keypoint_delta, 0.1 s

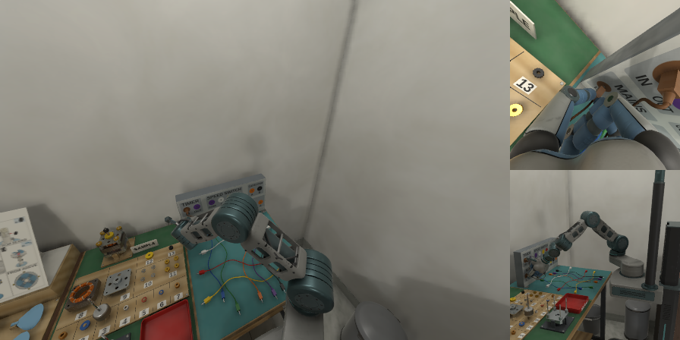R -322 682 578, -30 72 62, 90 0 44, 1, tips 0 -10 159, -23 0 94, 0 9 157, 17 0 122. Base. Camera 760, 0 51 86, 100 0 0

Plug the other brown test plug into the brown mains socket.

R495501514503497505495497501t500514493i499500504m500486493r507500487 B500500500
